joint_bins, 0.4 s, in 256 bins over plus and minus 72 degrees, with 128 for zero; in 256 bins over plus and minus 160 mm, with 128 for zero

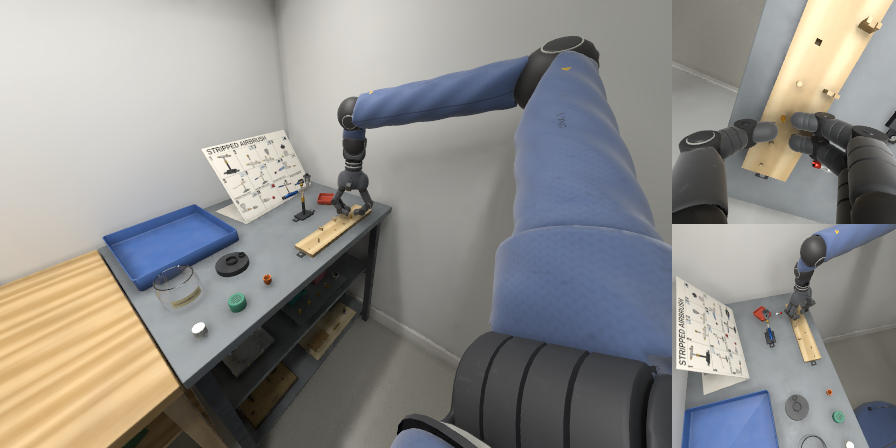R joints 139 55 -143 102 -75 23 89, 717 -527 33, 0 0 -100, 79 62 0, 13, tips 0 -19 158, 15 17 160, -15 17 160. Torso joints 449. Base. Camera 129 -57 466, 70 -47 -54, -56 -83 0

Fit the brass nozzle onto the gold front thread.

127 129 128 129 129 127 128 21 128 128 128 128 128 128 128 128 128 128 128 128 128
